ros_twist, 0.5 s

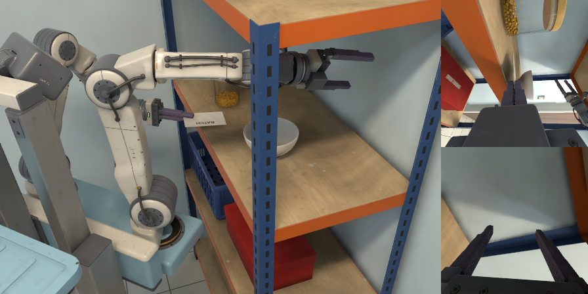R 562 -575 752, 71 -66 -24, -15 -47 87, 80. L 635 -82 485, 28 -96 -10, 2 -10 99, 1. Camera -330 -721 1165, 72 40 -57, 45 -89 -5

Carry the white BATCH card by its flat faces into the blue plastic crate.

right_twist: {linear: {x: 0.000, y: 0.000, z: 0.000}, angular: {x: 0.00, y: 0.00, z: 0.00}}
right_gripper: {position: 0.080}
left_twist: {linear: {x: -0.082, y: 0.158, z: 0.006}, angular: {x: 0.33, y: -0.09, z: -0.09}}
left_gripper: {position: 0.000}
